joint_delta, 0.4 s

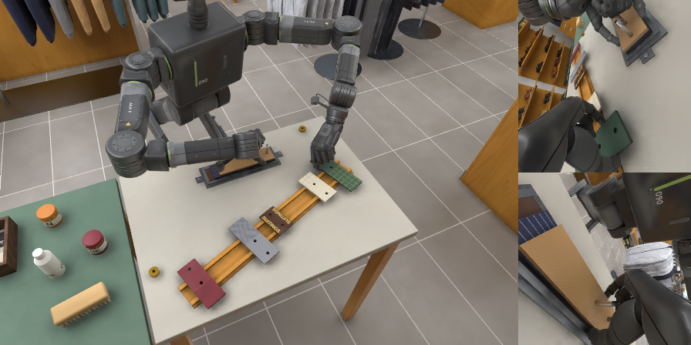R joints 95 37 -90 100 130 -72 -119, 408 -34 28, 13 48 -87, -96 27 1, 34, tips 15 12 124, 15 78 125, 6 45 62, -10 43 56, -22 42 51. L joints 102 45 -98 98 99 -42 -44, 566 115 22, 34 2 -94, -7 100 0, 33, tips 15 -13 124, 15 -78 125, 7 -44 70, -10 -40 62, -21 -39 56. Torso joints 175. Base. Camera 1026 -527 872, -50 40 -76, 63 78 0

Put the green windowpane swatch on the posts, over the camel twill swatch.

R508502507503507493508504t500497500i500503500m500500500r500500500l500500501 L522501496504515490503485t501477496i502523495m500500496r500500497l500500497 B500500500
